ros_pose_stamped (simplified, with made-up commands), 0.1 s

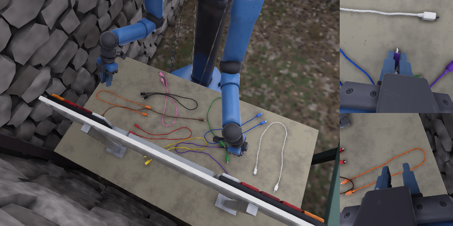R 530 -219 155, 53 0 -85, 0 -100 0, 26. L 416 510 36, -8 39 -92, 98 19 0, 12. Base. Camera 743 393 1042, -27 -26 -93, -59 81 -5
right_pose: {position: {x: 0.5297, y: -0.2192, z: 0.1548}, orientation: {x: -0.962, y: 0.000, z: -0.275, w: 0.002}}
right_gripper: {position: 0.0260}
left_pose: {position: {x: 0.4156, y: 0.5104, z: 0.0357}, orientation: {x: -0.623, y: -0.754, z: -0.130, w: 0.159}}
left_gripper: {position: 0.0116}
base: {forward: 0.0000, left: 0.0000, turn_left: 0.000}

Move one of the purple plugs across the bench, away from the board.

right_pose: {position: {x: 0.5302, y: -0.2191, z: 0.1549}, orientation: {x: -0.962, y: 0.000, z: -0.274, w: 0.002}}
left_pose: {position: {x: 0.4064, y: 0.5105, z: 0.0211}, orientation: {x: -0.627, y: -0.751, z: -0.132, w: 0.157}}
left_gripper: {position: 0.0000}
base: {forward: 0.0003, left: 0.0000, turn_left: 0.000}
